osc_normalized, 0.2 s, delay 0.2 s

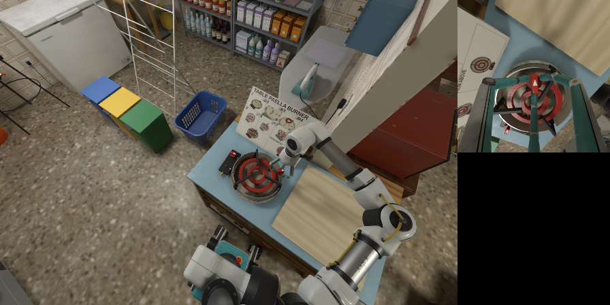R 542 -34 939, 0 -1 -100, -99 14 0, 26, tips 0 -17 198, 18 10 199, -16 11 199. Base. Camera 108 23 1799, 42 23 -88, 47 -88 -1

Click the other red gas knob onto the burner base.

[-0.076, 0.350, 0.036, 0.004, -0.012, -0.155, 0.87, 0.000, 0.000, 0.000, 0.000, 0.000, 0.000, 0.000, 0.000, 0.000, 0.000, 0.000, 0.000]
